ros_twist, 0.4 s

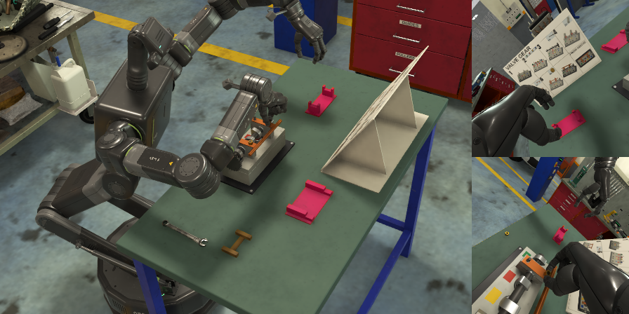R 484 19 991, 0 -1 -100, 23 97 -1, 0, tips 13 36 123, 16 58 125, 6 44 69, -10 40 61, -21 40 55. L 568 284 1063, 0 0 -100, -93 37 0, 46, tips 14 -16 125, 24 -76 125, 6 -77 125, -10 -40 66, -21 -39 59. Camera 797 -1372 2119, -22 71 -67, 97 23 -7

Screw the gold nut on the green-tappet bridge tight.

right_twist: {linear: {x: -0.002, y: -0.001, z: -0.001}, angular: {x: 0.00, y: 0.00, z: -1.96}}
right_gripper: {position: 0.000}
right_thumb: {thumb_x: 0.000, thumb_y: 0.000, thumb_z: 0.000}
right_index: {index_x: 0.000, index_y: 0.000, index_z: 0.000}
right_middle: {middle_x: 0.000, middle_y: 0.001, middle_z: -0.008}
right_ring: {ring_x: 0.000, ring_y: 0.001, ring_z: -0.007}
right_little: {little_x: -0.002, little_y: 0.000, little_z: -0.006}
left_twist: {linear: {x: 0.000, y: 0.001, z: 0.000}, angular: {x: 0.00, y: 0.00, z: 0.00}}
left_gripper: {position: 0.046}
left_thumb: {thumb_x: 0.000, thumb_y: 0.000, thumb_z: 0.000}
left_index: {index_x: 0.000, index_y: 0.000, index_z: 0.000}
left_middle: {middle_x: 0.000, middle_y: 0.000, middle_z: 0.000}
left_ring: {ring_x: 0.000, ring_y: 0.000, ring_z: 0.000}
left_little: {little_x: 0.000, little_y: 0.000, little_z: 0.000}
